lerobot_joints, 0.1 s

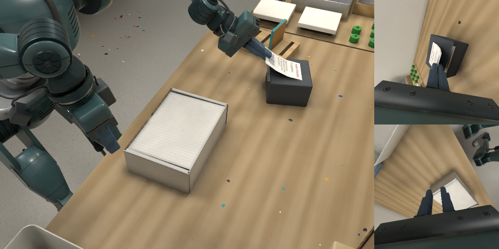R joints 134 49 -118 106 -61 76 -17, 450 -198 201, 14 19 -97, -91 40 -6, 20. L joints 113 55 -120 117 40 -73 6, 562 303 121, 76 31 -58, -54 -21 -82, 0. Torso joints 295. Base. Camera 777 -486 660, -35 61 -71, 87 50 0
{"right_j1.pos": 134.2, "right_j2.pos": 49.5, "right_j3.pos": -118.1, "right_j4.pos": 105.6, "right_j5.pos": -61.0, "right_j6.pos": 76.4, "right_j7.pos": -17.4, "right_grip.pos": 18, "left_j1.pos": 113.1, "left_j2.pos": 54.9, "left_j3.pos": -119.6, "left_j4.pos": 116.6, "left_j5.pos": 40.2, "left_j6.pos": -73.0, "left_j7.pos": 6.1, "left_grip.pos": 0, "t1.pos": 294.7, "forward.pos": 0.0, "left.pos": 0.0, "turn_left.pos": 0.0}

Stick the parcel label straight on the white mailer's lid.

{"right_j1.pos": 134.2, "right_j2.pos": 49.5, "right_j3.pos": -118.1, "right_j4.pos": 105.6, "right_j5.pos": -61.0, "right_j6.pos": 76.4, "right_j7.pos": -17.4, "right_grip.pos": 18, "left_j1.pos": 119.7, "left_j2.pos": 54.4, "left_j3.pos": -118.0, "left_j4.pos": 115.8, "left_j5.pos": 47.7, "left_j6.pos": -74.7, "left_j7.pos": 1.1, "left_grip.pos": 0, "t1.pos": 294.6, "forward.pos": 0.1, "left.pos": 0.0, "turn_left.pos": 0.0}
